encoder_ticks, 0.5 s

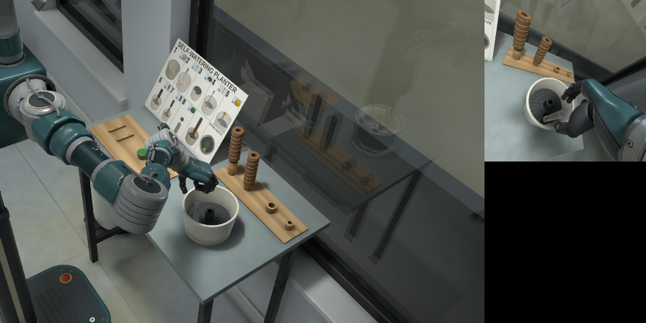R joints 93 85 -120 134 32 -67 91, 408 -310 193, 0 1 -100, 91 -42 0, 48, tips 15 16 124, 23 78 125, 6 78 125, -10 40 66, -21 39 59. Torso joints 784. Base. Camera -267 -1147 1313, 52 52 -68, 77 -62 12
3111,3020,687,3575,2410,1288,3085,48,15,16,124,23,78,125,6,78,125,-10,40,66,-21,39,59,784,0,0,2048

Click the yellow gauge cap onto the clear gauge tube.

3037,2774,658,3554,2320,1261,3224,48,15,16,124,23,78,125,6,78,125,-10,40,66,-21,39,59,784,0,0,2048
